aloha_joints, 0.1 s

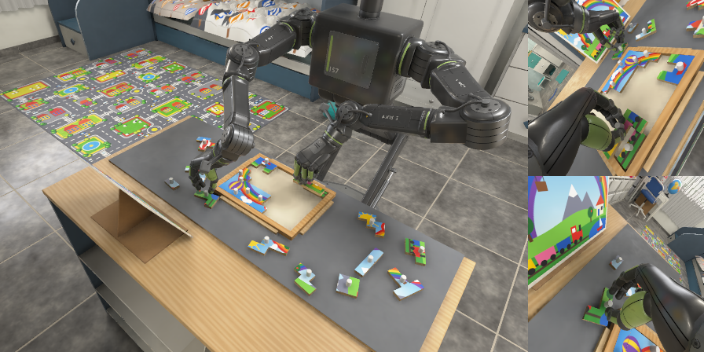R joints 87 2 -107 47 -110 98 -51, 607 -132 50, 1 0 -100, 11 -99 0, 21, tips 15 29 124, 24 66 125, 6 64 125, -10 40 65, -21 39 59. L joints 92 42 -109 129 43 -61 75, 407 75 69, 0 0 -100, -89 46 0, 6, tips 16 -35 124, 24 -56 125, 7 -56 125, -10 -40 64, -22 -39 58. Torso joints 303. Base. Camera 1093 455 732, -60 -47 -65, -63 78 3
[1.601, 0.730, -1.902, 2.245, 0.745, -1.065, 1.304, 0.06, 0.016, -0.035, 0.124, 0.024, -0.056, 0.125, 0.007, -0.056, 0.125, -0.010, -0.040, 0.064, -0.022, -0.039, 0.058, 1.511, 0.039, -1.862, 0.812, -1.925, 1.716, -0.889, 0.22, 0.015, 0.029, 0.124, 0.024, 0.066, 0.125, 0.006, 0.064, 0.125, -0.010, 0.040, 0.065, -0.021, 0.039, 0.059, 0.303, 0.000, 0.000, 0.000]

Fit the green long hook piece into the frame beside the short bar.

[1.577, 0.727, -1.909, 2.237, 0.712, -1.060, 1.310, 0.03, 0.015, -0.037, 0.123, 0.024, -0.055, 0.125, 0.006, -0.055, 0.125, -0.010, -0.040, 0.064, -0.021, -0.039, 0.058, 1.489, 0.028, -1.870, 0.790, -1.932, 1.697, -0.886, 0.19, 0.015, 0.030, 0.124, 0.024, 0.065, 0.125, 0.006, 0.064, 0.125, -0.011, 0.040, 0.066, -0.021, 0.039, 0.059, 0.303, 0.000, 0.000, 0.000]
